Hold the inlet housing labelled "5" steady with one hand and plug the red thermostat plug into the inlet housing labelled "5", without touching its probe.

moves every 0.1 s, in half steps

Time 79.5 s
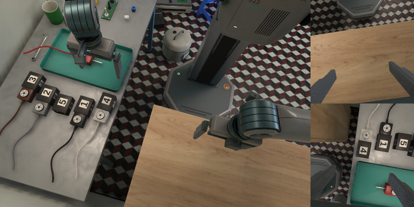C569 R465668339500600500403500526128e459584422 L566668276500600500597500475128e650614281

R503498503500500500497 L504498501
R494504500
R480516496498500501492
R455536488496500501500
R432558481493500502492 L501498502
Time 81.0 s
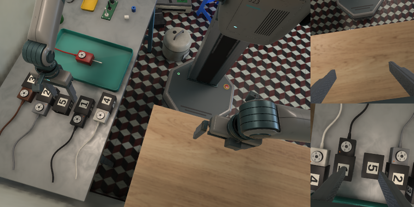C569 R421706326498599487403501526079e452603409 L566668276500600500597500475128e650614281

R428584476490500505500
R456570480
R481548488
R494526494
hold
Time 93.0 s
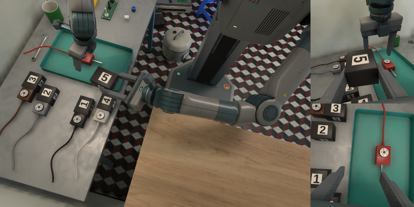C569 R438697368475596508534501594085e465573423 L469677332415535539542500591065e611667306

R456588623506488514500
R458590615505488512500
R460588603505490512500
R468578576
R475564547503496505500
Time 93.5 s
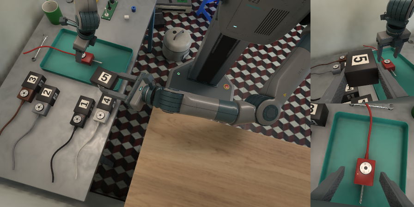C569 R430715387468594509527501596085e461580429 L469677333415535539542500591065e611667306

R485540523
R493522508
R499506504
hold
hold
R498510506500502500500
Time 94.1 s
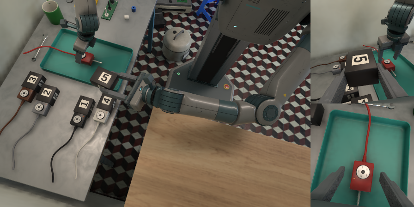C569 R428719389467594509527500596085e459584430 L469677332415535539542500591065e611667306

R491526508
R487540509500504500500
R483548509
R485548508
R488542507e484546497
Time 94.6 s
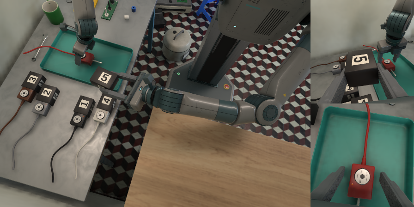C569 R426726390467594510529500596085e457592431 L469677332415535539542500591065e611667306

R494528505e489532495
R497512503e494518498
hold
hold
hold
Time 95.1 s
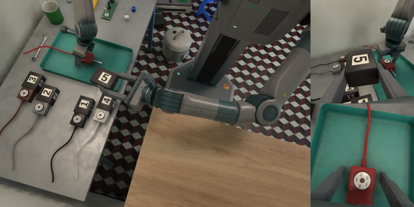C569 R424730391467594510529500596085e456595431 L469677332415535539542500591065e611667306

hold
hold
R502498501
hold
hold
R502498501
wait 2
R502498501499500502460
R502496501499500502460
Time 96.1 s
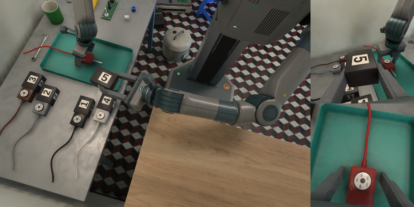C569 R424730391467594510529500596073e455595431 L469677332415535539542500591065e611667306

R504496501500500500460
R502496501500500500490
R502496501500500500490
R502496501500500500490
hold
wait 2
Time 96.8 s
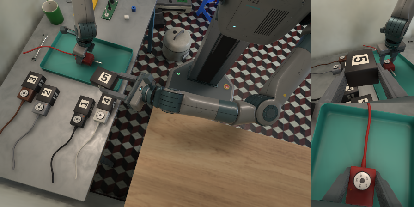C569 R424730390467594510529500596054e455595431 L469677332415535539542500591065e611667306

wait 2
R503478503
R504458501
R502424492
R503400482500502500500e530418484
R500386458500504500500e530418476
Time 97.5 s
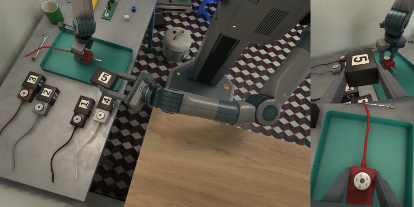C569 R424722389467594510529500596054e458587430 L469677333415535539542500591065e611667306

R501382435500508500500
R501386416500510500500
R501390408500512500500
R502390406500512500500
R502390404500512500500e514468454
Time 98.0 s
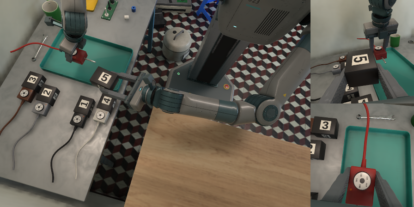C569 R424700375468594512535500594054e463576424 L469677332415535539542500591065e611667306

R502390404500510500500e516468448
R504392405500510500500e516470440
R514402408500510500500e517472436
R528416415500508500500
R539444435
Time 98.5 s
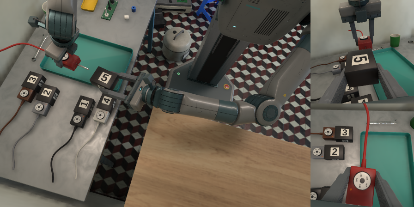C569 R425681357469594515542499591054e467569414 L469677332415535539542500591065e611667306

R543466455
R534486479
R521492492
hold
hold
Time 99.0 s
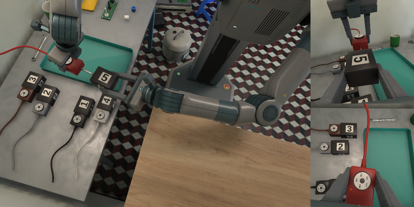C569 R430677351469594515542499591054e469566410 L469677333415535539542500591065e611667306

hold
R504496499
R512496495500502500500
R521496492
R528496490
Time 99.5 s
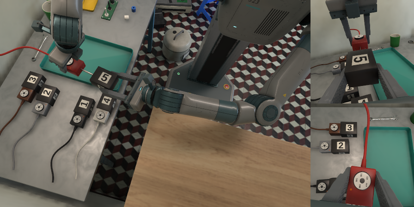C569 R431677350469594516543499590054e469566409 L469677332415535539542500591065e611667306

R533496489
R531496489
R528496490
R528496490
R530496490
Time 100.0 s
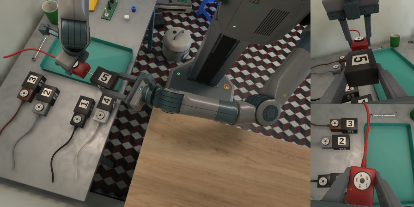C569 R437677347469594516543499590054e470564406 L469677332415535539542500591065e611667306

R538496486
R545496482 L501496504
R555496477 L498496506
R562496475e505498470 L493496508
R563498473e496510480 L491496508
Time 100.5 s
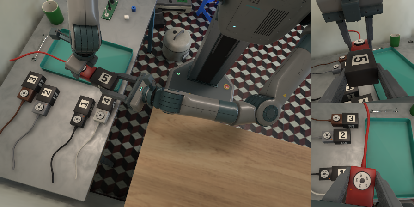C569 R444677344468593516543499590054e472562402 L470677332415535539542500591065e611667306

R560496476e493512483 L486494512
R556498480e497508482 L480494519
R546496485e500504485
R535496490e502502486 L480492517
Re500502492
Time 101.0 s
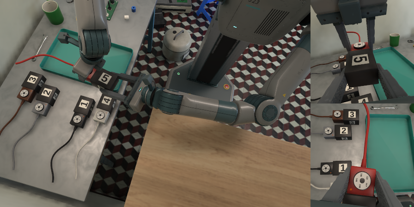C569 R449677342468593516543499590054e472563400 L469677332415535540543500590065e611667306

R518496497 L490492512
R511496499 L495492509
R503496503 L500492508
R498496506 L505492506
R496496505 L505494504
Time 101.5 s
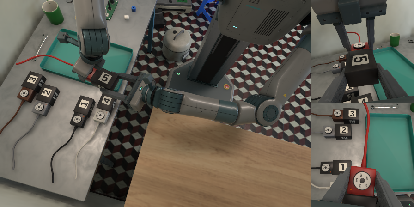C569 R449677342469594516542499591054e471564400 L469677332415536539542500591065e611666306

hold
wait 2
R502496501 L506496502
R504496501 L506496502499500502535
hold
R504496501500500500500 L504498501
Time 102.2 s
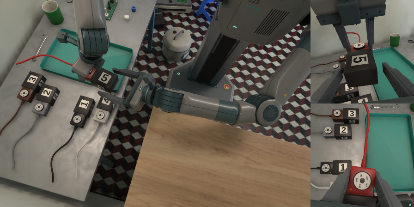C569 R449677342469594516543499590054e471564401 L469677332415535539542500591100e611666306

L501498502500500500500
hold
hold
R501496502 L506496500
R484496510 L521492494
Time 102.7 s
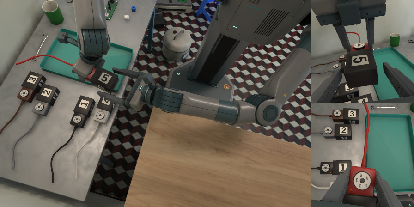C569 R449677342469594516543499590054e471564400 L469677333415536539542500591100e611666306

R466496517498498499500 L540486485
R445504515498486499500 L565478474
R433512507498474499500 L581472466
R438518491500460500500 L581472466
R448524478500452500500 L569476473
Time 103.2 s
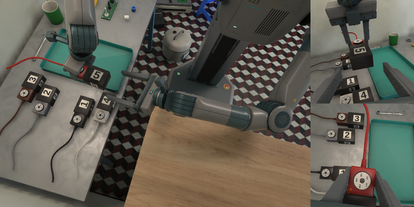C569 R439679343468594512533499594054e467568406 L480674328415536539541500591100e621666299

R459526469500448500500 L545484484
R465528464498448499500 L525490493
R467528463498446499500
R469528463498446499500
R472528462498446499500e479540500
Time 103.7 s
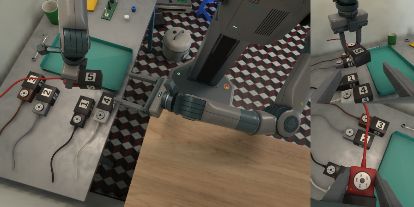C569 R432686336466594500498499600054e463576408 L485672325415536539542500591100e626666296

R472528462498446499500 L504498501
R471528460498446499500
R472528462498446499500
R471528464500448500500
R471528464498448499500
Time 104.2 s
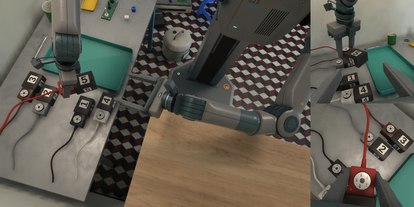C569 R425692329468594488463499593054e459584409 L485672325415536539542500591100e626666296

R471528464498446499500
R471528464498446499500
R473528465500446500500
R473528465499446502500
R474528463499446502500
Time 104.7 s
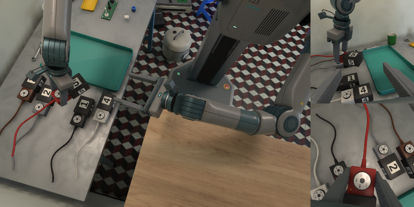C569 R419698321475594478433500574054e455593409 L485672325415536539542500591100e626666296

R473528465498446499500
R473528465498448499500
R473530466498448499500
R475538467500448500500
R476550468500448500500
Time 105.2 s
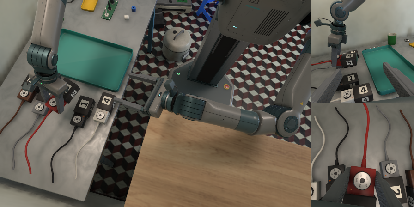C569 R414705314485594470411500546054e452604406 L485672325415536539542500591100e626666296

R482572476500458500500
R488590484498470501500e498552437
R494590492e502542440
R501578498499492502500e504532440
R504558501e506520445
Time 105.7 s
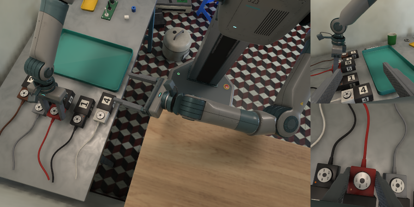C569 R410722310491594466404501528054e452612397 L485672325415536539542500591100e626666296

R505542504e510506449
R506532502e513496443
R503526503e516492442
Re513494452
hold
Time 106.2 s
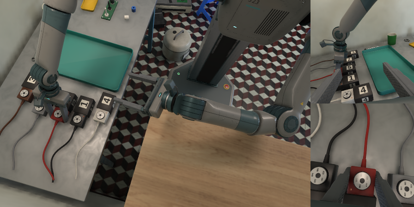C569 R411730310491594466404500527054e454612388 L485672325415536539542500591100e626666296

hold
hold
hold
hold
R503498503500500500516
